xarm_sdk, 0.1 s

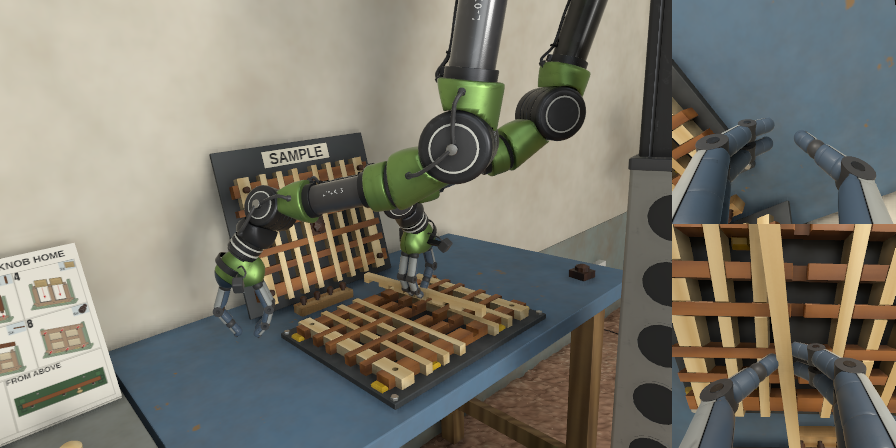R 350 49 73, 1 0 -100, 1 100 0, 10, tips 0 -13 145, 12 14 146, -12 15 146. L 483 411 88, 0 0 -100, 67 74 0, 21, tips 0 20 145, 12 -19 147, -12 -19 146. Base. Camera -251 863 494, 70 -67 -25, -70 -70 -8
right.set_servo_cartesian([350.0, 49.3, 73.4, -179.8, 0.6, 179.5])
right.set_gripper_position(71)
right.move_thumb(0.0, -13.1, 144.8)
right.move_index(11.5, 14.3, 146.4)
right.move_middle(-11.5, 14.6, 146.1)
left.set_servo_cartesian([483.4, 410.9, 87.8, 179.9, 0.2, 138.0])
left.set_gripper_position(145)
left.move_thumb(0.0, 19.6, 145.0)
left.move_index(11.5, -19.0, 146.7)
left.move_middle(-11.5, -18.8, 146.2)
base.move(0.0, 0.0, 0.0)

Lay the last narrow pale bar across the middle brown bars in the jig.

right.set_servo_cartesian([333.1, 67.6, 61.8, -179.9, -0.1, 173.0])
right.set_gripper_position(0)
right.move_thumb(0.0, 1.7, 138.2)
right.move_index(11.5, 1.2, 141.4)
right.move_middle(-11.5, 2.7, 141.2)
left.set_servo_cartesian([483.6, 410.9, 87.7, 180.0, 0.2, 138.0])
left.set_gripper_position(143)
left.move_thumb(0.0, 19.7, 145.0)
left.move_index(11.5, -18.3, 146.6)
left.move_middle(-11.5, -18.3, 146.1)
